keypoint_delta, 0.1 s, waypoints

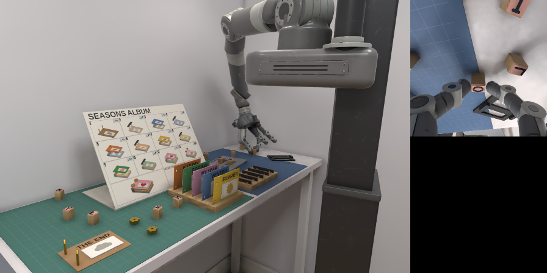R 242 340 1382, 23 94 -25, 80 -4 59, 23, tips 0 -25 176, 30 125 157, 0 22 178, -30 125 157. Base. Camera 1176, 0 20 98, 100 -1 0

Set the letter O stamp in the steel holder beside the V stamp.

R500500499515499513485500491t500503500i500499500m500496500r500500500 B501500499
